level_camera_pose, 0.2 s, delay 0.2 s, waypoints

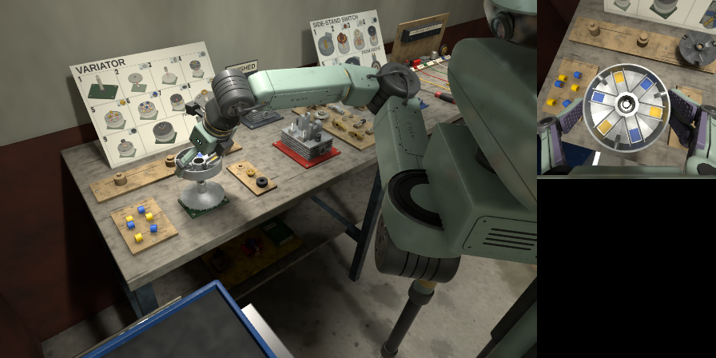R -159 479 674, -40 86 32, 62 0 78, 112. Base. Camera 1449, 1 62 79, 100 -2 0
R460620418460586532562500578112 B500500500

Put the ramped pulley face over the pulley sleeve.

R460625418460586532562500578101
